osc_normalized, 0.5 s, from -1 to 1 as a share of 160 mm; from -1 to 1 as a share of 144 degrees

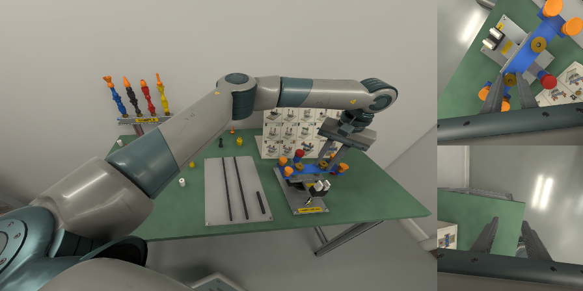R 759 -533 232, 0 0 -100, -86 -51 0, 52. L 628 -151 156, 0 0 -100, 24 97 0, 27. Base. Head 26 42. Camera 132 33 579, 67 33 -67, 44 -90 0

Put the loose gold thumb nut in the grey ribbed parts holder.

[0.000, 0.000, 0.000, 0.000, 0.000, 0.000, 0.19, 0.000, -0.003, 0.001, 0.000, 0.000, 0.412, 0.65, 0.000, 0.000, 0.000, 0.000, 0.000]
